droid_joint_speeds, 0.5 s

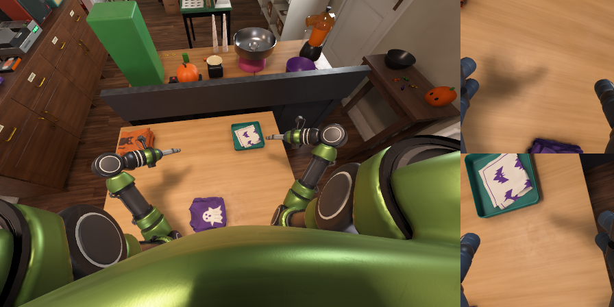R joints 36 -6 134 63 -112 90, 432 -309 237, 46 8 -88, -16 -97 -17, 119, tips 0 -69 145, 12 68 146, -12 67 146. L joints 26 -10 138 59 -106 93, 430 245 236, 45 -11 -89, 12 -98 18, 120, tips 0 69 146, 12 -68 147, -12 -68 147. Torso joints 677. Base. Camera 93 -9 862, 43 -6 -90, -15 -99 0

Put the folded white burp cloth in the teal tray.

[0.10, -0.07, 0.09, 0.06, -0.05, -0.01, 0.00, 0.000, -0.008, 0.000, 0.000, 0.008, 0.000, 0.000, 0.008, 0.000, 0.16, 0.02, 0.00, 0.09, -0.10, -0.05, 0.00, 0.000, 0.006, 0.000, 0.000, -0.004, 0.000, 0.000, -0.007, 0.000, 0.000, 0.000, 0.000, 0.000]
